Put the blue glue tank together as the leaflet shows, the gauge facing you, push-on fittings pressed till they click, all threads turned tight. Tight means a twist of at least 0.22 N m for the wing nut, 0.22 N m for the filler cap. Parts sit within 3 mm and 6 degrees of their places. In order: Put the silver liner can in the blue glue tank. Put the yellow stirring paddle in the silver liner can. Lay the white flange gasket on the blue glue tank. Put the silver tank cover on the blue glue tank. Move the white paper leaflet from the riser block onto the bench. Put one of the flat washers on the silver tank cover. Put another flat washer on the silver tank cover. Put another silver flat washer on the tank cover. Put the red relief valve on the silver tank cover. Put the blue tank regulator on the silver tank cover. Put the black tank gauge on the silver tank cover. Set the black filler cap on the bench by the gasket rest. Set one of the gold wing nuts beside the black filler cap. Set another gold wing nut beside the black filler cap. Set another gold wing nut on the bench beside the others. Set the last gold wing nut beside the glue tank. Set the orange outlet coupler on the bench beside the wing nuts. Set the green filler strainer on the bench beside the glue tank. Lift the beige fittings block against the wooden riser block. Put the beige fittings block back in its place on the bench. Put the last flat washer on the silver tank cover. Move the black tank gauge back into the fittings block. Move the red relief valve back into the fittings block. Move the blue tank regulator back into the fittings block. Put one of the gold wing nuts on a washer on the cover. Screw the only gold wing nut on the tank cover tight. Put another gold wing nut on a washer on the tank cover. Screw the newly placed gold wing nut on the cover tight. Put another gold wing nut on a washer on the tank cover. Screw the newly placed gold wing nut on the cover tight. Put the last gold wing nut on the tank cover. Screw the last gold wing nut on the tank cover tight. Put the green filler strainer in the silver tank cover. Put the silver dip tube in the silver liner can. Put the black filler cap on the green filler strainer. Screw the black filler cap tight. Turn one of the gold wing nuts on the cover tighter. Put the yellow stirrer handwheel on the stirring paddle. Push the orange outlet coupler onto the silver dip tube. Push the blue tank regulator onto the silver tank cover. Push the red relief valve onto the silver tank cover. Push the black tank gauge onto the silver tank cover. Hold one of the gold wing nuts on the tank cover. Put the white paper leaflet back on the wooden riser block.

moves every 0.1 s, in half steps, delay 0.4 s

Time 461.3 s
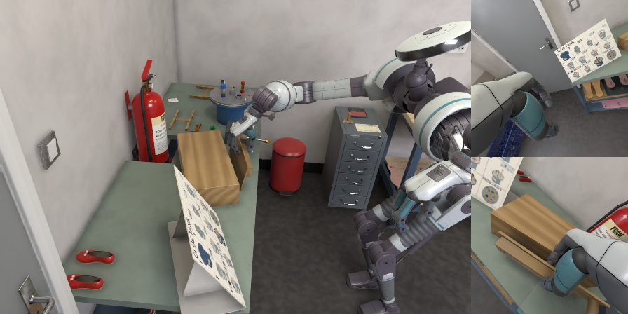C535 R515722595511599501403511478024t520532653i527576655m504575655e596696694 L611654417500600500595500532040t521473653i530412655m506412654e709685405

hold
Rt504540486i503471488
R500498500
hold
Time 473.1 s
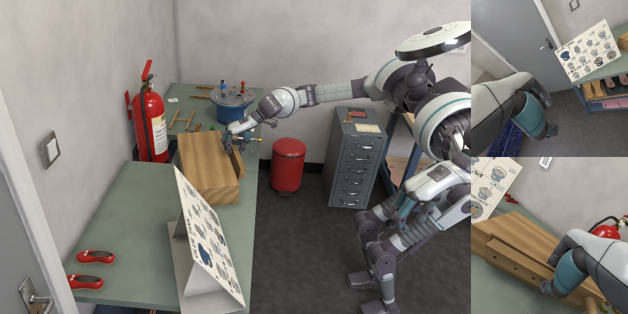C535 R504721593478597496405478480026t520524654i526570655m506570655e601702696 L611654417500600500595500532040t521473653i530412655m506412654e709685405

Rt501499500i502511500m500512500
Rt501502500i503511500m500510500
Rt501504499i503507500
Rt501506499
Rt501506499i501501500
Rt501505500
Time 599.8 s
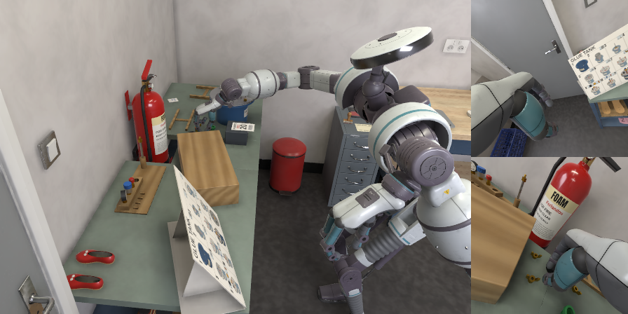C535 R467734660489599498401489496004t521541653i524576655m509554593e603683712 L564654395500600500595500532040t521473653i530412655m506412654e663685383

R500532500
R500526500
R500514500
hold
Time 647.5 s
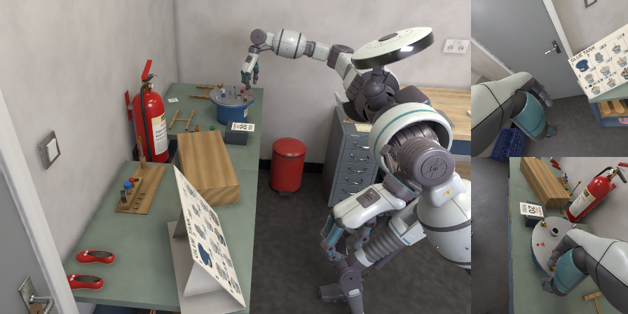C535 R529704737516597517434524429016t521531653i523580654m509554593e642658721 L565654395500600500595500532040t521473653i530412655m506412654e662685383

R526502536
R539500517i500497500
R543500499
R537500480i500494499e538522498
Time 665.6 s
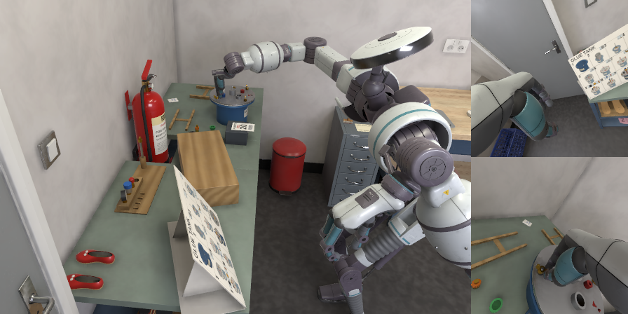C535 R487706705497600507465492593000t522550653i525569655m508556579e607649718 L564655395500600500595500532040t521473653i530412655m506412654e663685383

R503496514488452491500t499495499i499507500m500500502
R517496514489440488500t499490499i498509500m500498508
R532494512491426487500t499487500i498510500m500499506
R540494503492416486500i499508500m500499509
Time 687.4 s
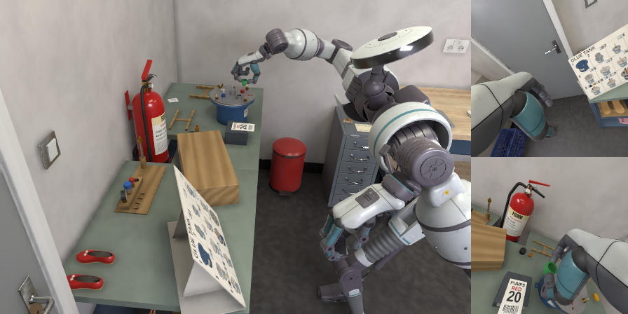C535 R517674669491600504407491535013t524534633i526579635m508555581e639652721 L564654395500600500595500532040t521473653i530412655m506412654e662686383

R475574591498470501500e525512495
R472580586500474500500e508504498
R473588579501478502500e497504499
R473586567501482502500e494502501
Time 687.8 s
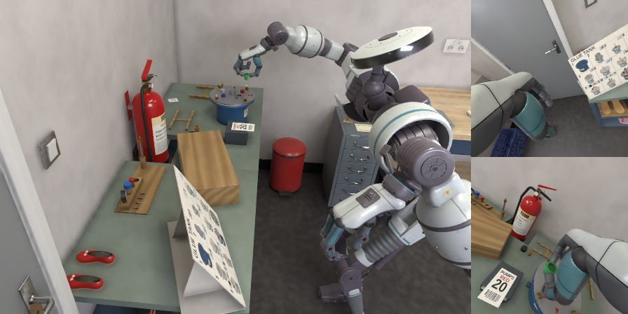C535 R519675688491600501401491507013t524535633i526579635m508555581e653657720 L564654395500600500595500532040t521473653i530412655m506412654e662686383

R482578546501488502500
R488560525501494502500
R496532509
R499512503502498499500
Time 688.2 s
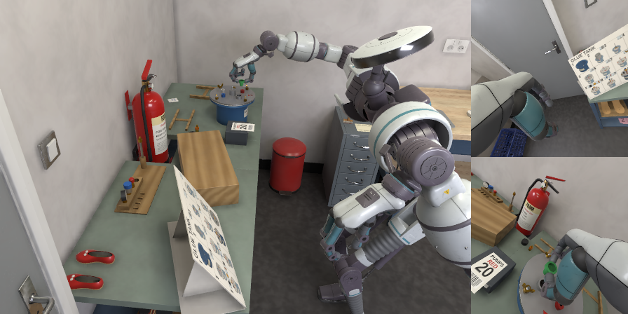C535 R514691705491600499401491489013t524535633i526579635m508555581e655658720 L564654395500600500595500532040t521473653i530412655m506412654e662685383

hold
R500500500500500500500
R502502499
R504512498
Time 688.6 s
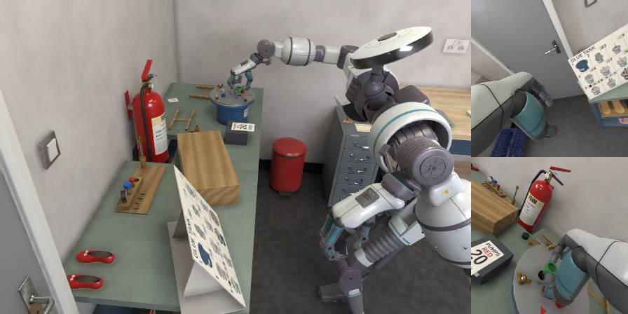C535 R511701710491600498402491484013t524535633i526579635m508555581e655658720 L564654395500600500595500532040t521473653i530412655m506412654e662686383

R505520497
R504524498
R502524499
R500524500
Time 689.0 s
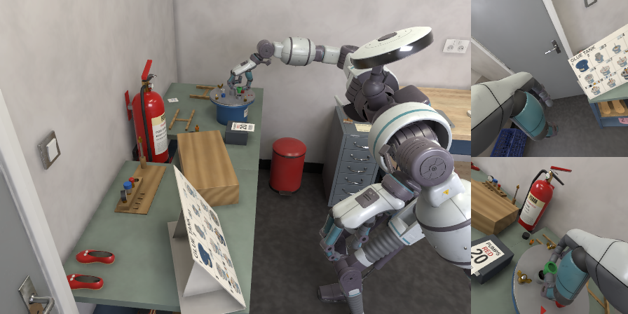C535 R512702710491600499402491484013t524535633i526579635m508555581e655658720 L564654395500600500595500532040t521473653i530412655m506412654e662686383

R500522500
hold
R500504500t500503499i500496499m500500499
Ri500497500
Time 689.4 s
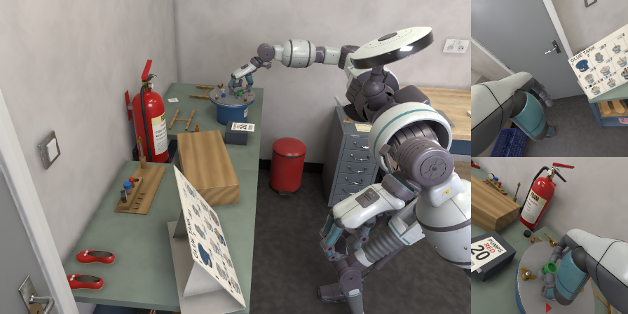C535 R512707709491600498402491484013t524535633i526579635m508555581e656658720 L564654395500600500595500532040t521473653i530412655m506412654e662686383

Rt500502500
Rt500503499
Ri500497499
Rt500503499
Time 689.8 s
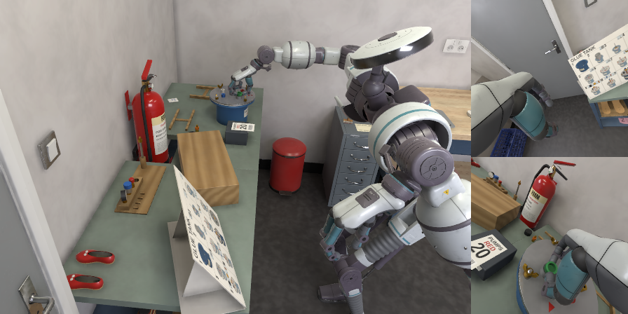C535 R512709709491600498402491484010t524536632i527577634m508555581e656658720 L564654395500600500595500532040t521473653i530412655m506412654e662686383

Rt500502500
Rt500501500i500499500
Rt500499500i500501500m500500501
Rt500498500i500502500
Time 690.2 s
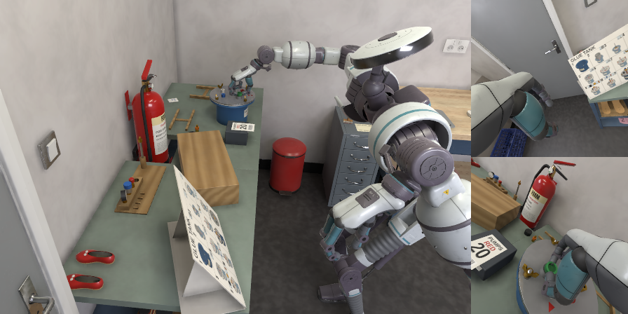C535 R512709709491600499402491484008t524537632i526576635m509555580e656658720 L564654395500600500595500532040t521473653i530412655m506412654e662686383

Rt500498500i500503500
Rt500498500
Rt500496500i499505500m500500502
Rt500492501i499508499m500499506
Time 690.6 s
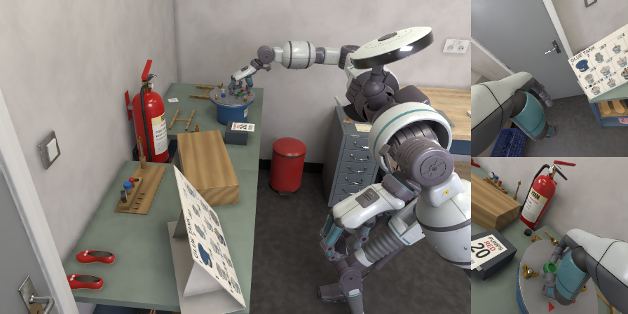C535 R512709709491600499402491484009t524537633i526576636m509555581e656658720 L564654395500600500595500532040t521473653i530412655m506412654e662686383

Rt500491500i498510499m500500507
Rt500494501m500500507
Rt500498500m500500506
Ri500501500
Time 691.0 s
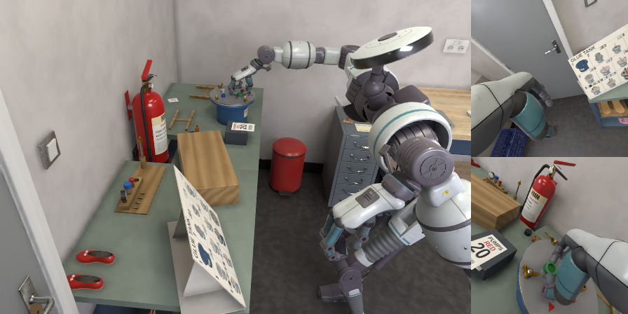C535 R512709709491600499402491484015t524533633i526581636m508555582e656658720 L564654395500600500595500532040t521473653i530412655m506412654e662686383

R500496500t500501500e502508499
R500482500m500500501
R498468501
R500464500
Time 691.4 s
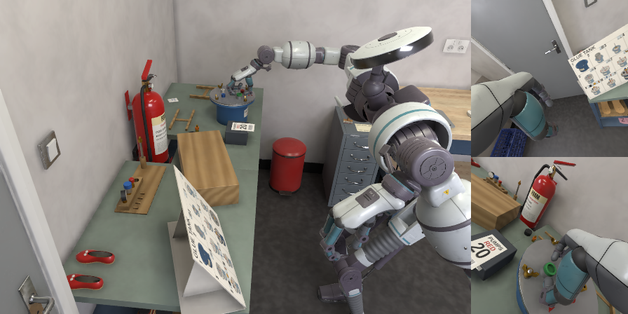C535 R512709709491600499402491484027t524525633i525590635m508554590e656658720 L564654395500600500595500532040t521473653i530412655m506412654e662686383

R499468498
R499482498
R500494500
hold
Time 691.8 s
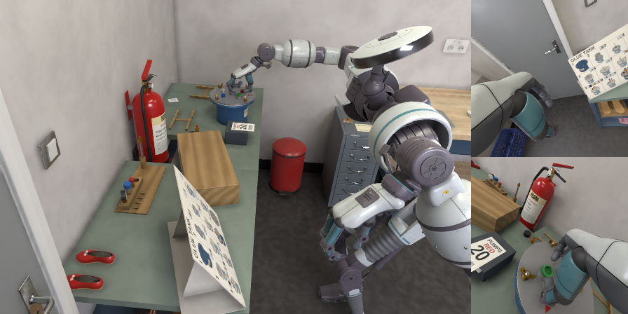C535 R512705710491600499402491484026t524526633i525590635m508554593e656658720 L564654395500600500595500532040t521473653i530412655m506412654e662685383

hold
Ri500501501
Rt501496506i500506509m500501508
Rt500484517i502520518m499509532
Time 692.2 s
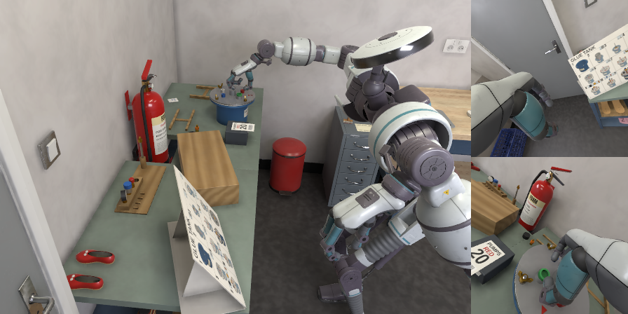C535 R512701709491600499402491484026t524526633i525590635m508554593e655658720 L564654395500600500595500532040t521473653i530412655m506412654e662685383

Rt502470519i504532517m499541555
Rt498467512i507528510m501567552
Rt498475502m502561529
Rt497488499i505505500m501541507
Rt498495499i503504499m500518500
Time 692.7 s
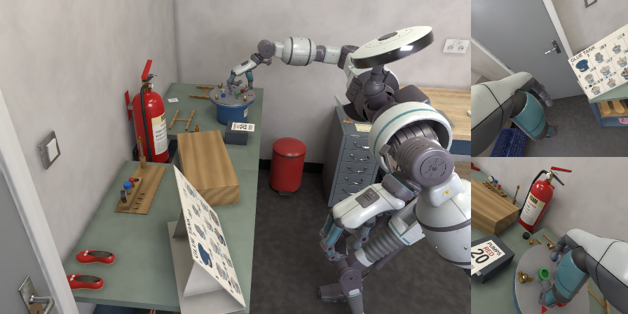C535 R512701709491600499402491484043t524517645i525604649m507557613e655658720 L564654395500600500595500532040t521473653i530412655m506412654e662685383

hold
Rm500503500
R496494497t500506502i500497501m500497500
R487474489500502500500t500510502i500493501m500493500
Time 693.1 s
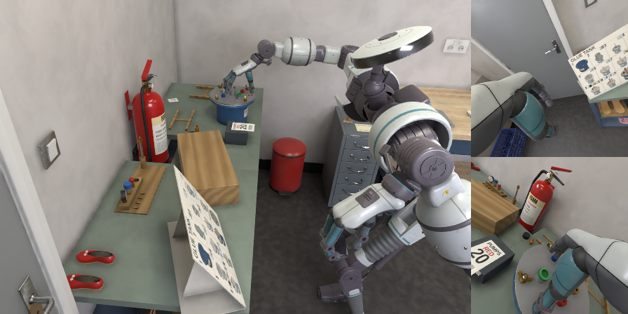C535 R512702709491600499402491484116t523488652i532627655m509622655e655658720 L564654395500600500595500532040t521473653i530412655m506412654e662685383

R475456471t500511501i500489501m500490500
R458450443502504499500t500510500i500489500m500489500e451494506
R447458420501504497500t500509500i500490500m500489500
R444468406499506498500t500510500i500490500m500489500
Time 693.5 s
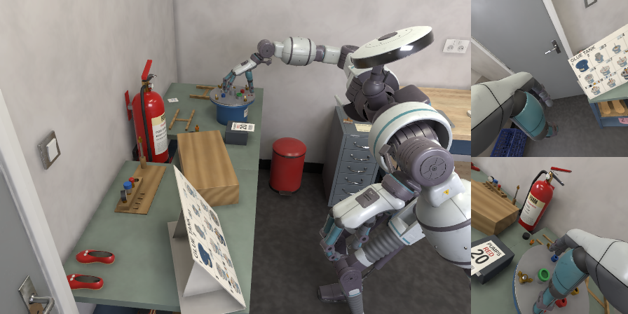C535 R512701709491600498402491484119t521487652i534629654m509630655e655658720 L564654395500600500595500532040t521473653i530412655m506412654e662685383

R447478399500506500500t500511500i500490500m500489500
R450482397500506500500t500510500i500490500m500489500
R453484394500506500500t500510500i500490500m500489500
R455488393499508498500t500509500i500490500m500489500
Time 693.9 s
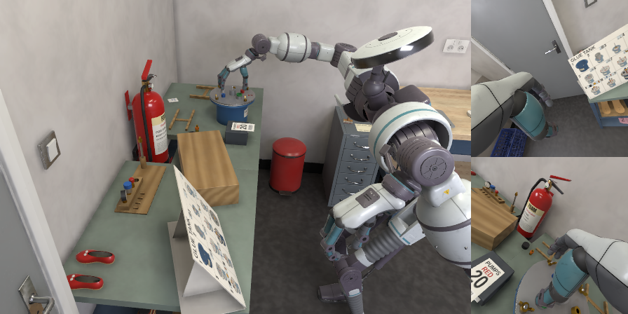C535 R505692699492600499401492486095t522501653i533615655m509617655e646656721 L564654395500600500595500532040t521473653i530412655m506412654e662685383

R455490393501510497500t500509500i500489500m500489500
R453492394501510497500t500509500i500489500m500489500
R453492394500512500500t500509500i500489500m500489500
R451494394500512500500t500509500i500489500m500489500e398474476 Le500498500
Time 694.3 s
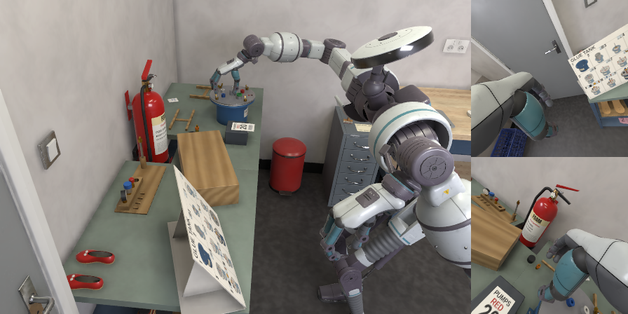C535 R493688676493600499401493492067t522514654i533601655m509601655e631651721 L564654395500600500595500532040t521473653i530412655m506412654e662685383

R451496394499512498500t500510500i500493500m500494500e392470470
R446494397499512498500t500501499i500498499m500499499e390468462
R444496398501512497500t500504499i500496499m500497499
R441498400501514497500t500501500i500498500m500498500
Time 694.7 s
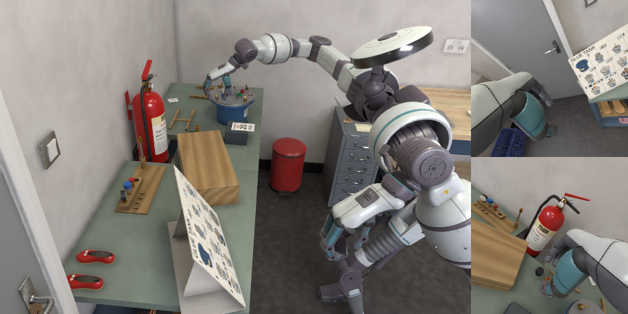C535 R484686654494600500400494500043t522525654i533588655m509588655e611647719 L564654395500600500595500532040t521473653i530412655m506412654e662685383

R437496402499514498500t500504500
R430500406499512498500t500499500m500501500e394474435
R426500411500512500500t500504499i500498499m500498499
R420500416502512499500t500502500i500501500m501500500
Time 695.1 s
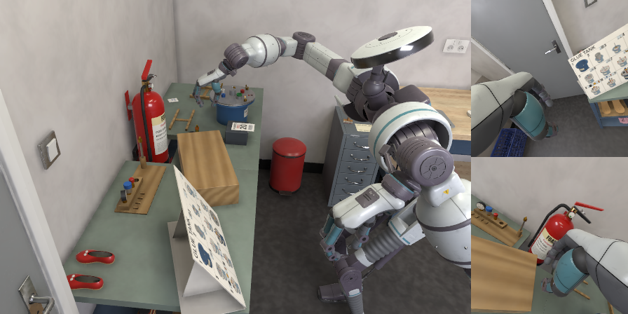C535 R473685633496600501400496509032t522531653i533582654m509583654e589641711 L564654395500600500595500532040t521473653i530412655m506412654e662685383

R415502424500512500500i500499500m500499500
R408504432499510498500t500504500i500498500m500498500e414486417
R402506442500510500500t499500500i500501500m500501500e420492416
R396508452500508500500m500501500e425494413
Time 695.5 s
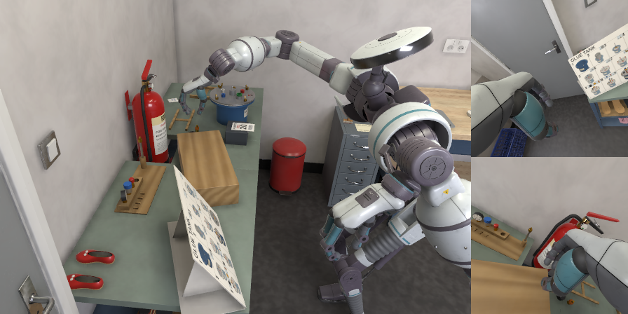C535 R458685614498600500402498518027t522533653i533580654m509581654e566636698 L564654395500600500595500532040t521473653i530412655m506412654e662685383

R392516461500508500500t500499500i500502500e430504415
R388516475501506502500e438510416
R388522486501506502500e447514420
R390528499499506503500e450520420
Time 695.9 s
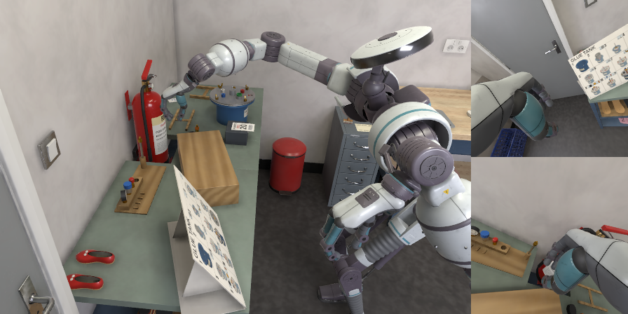C535 R439686600500600500403499526024t521536653i533580655m509581654e547634681 L564654395500600500595500532040t521473653i530412655m506412654e662685383

R398532506499504503500e457520426
R424540512499504503500
R454542512
R480524509
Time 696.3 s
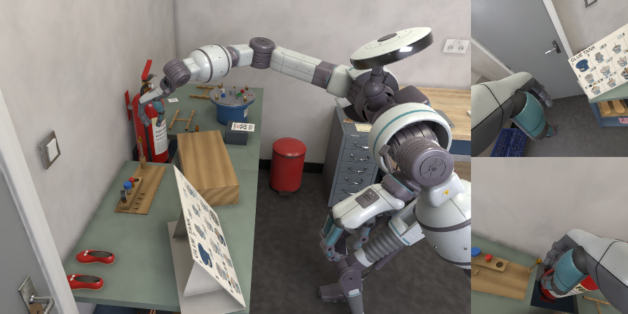C535 R417690595501600500405501530026t521535653i533581655m509582654e534635662 L564654395500600500595500532040t521473653i530412655m506412654e662686383

R495508507
hold
hold
hold
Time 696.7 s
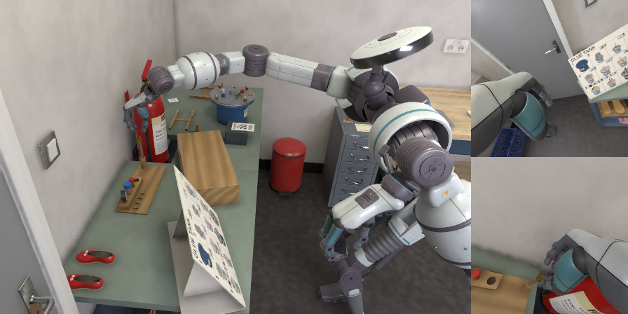C535 R403697596501600500405501532026t522535653i533581654m509582654e527640650 L564655395500600500595500532040t521473653i530412655m506412654e662685383

hold
R498500501
R498500501
hold
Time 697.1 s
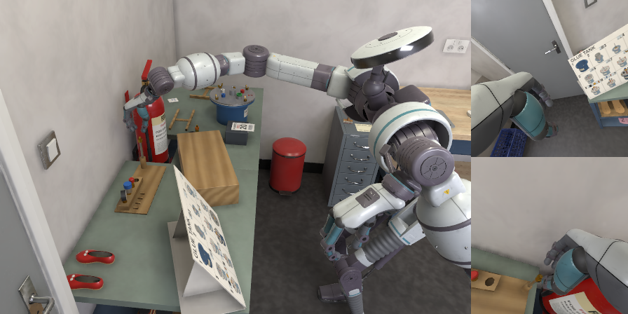C535 R403697597500600500405500532026t522535653i533581655m509582654e527641650 L564654395500600500595500532040t521473653i530412655m506412654e662685383

hold
R502520499
R504538498
R504552500502500499500
R503550501
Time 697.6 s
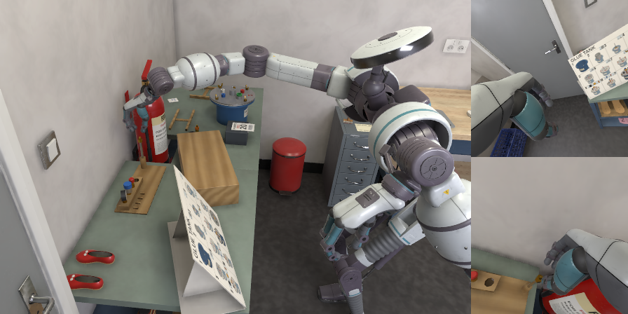C535 R403697597500600500405500532026t522535653i533581655m509582654e527641650 L564654395500600500595500532040t521473653i530412655m506412654e662685383

R502546499e500514500
R502534499
R502518499
hold
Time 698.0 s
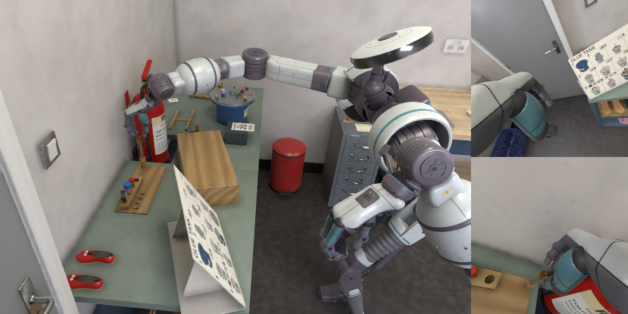C535 R403705597500600501405500532026t522535653i533581655m509582654e527644650 L564654395500600500595500532040t521473653i530412655m506412654e662685383

hold
Rt500501500i500499500m500499500
Rt500504500i500495500m500496500
hold
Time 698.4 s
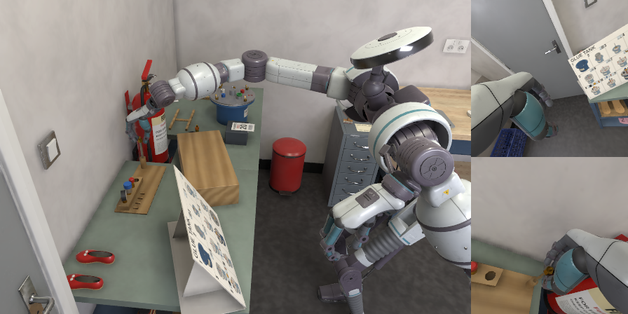C535 R403711597500600501405500532026t522535653i533581654m509582654e526646650 L564654395500600500595500532040t521473653i530412655m506412654e662685383

Rt500504500i500495500m500496500
Rt500503500i500495500m500496500
Rt500503500i500495500m500496500
Rt500503500i500495500m500496500
Rt500498500i500501500m500495500
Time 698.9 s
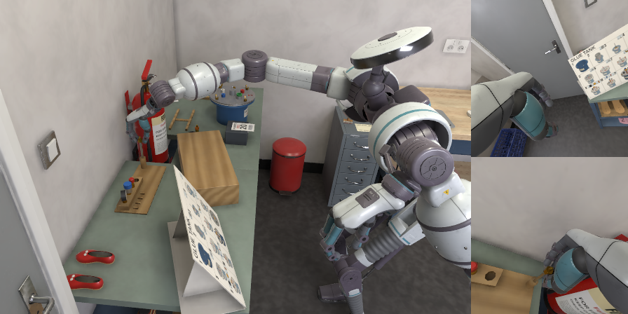C535 R403711597500600501405500532019t522538653i533577655m509578654e526646650 L564654395500600500595500532040t521473653i530412655m506412654e662685383

hold
Ri500501499m500495500
Rm500495500
Rm500495500
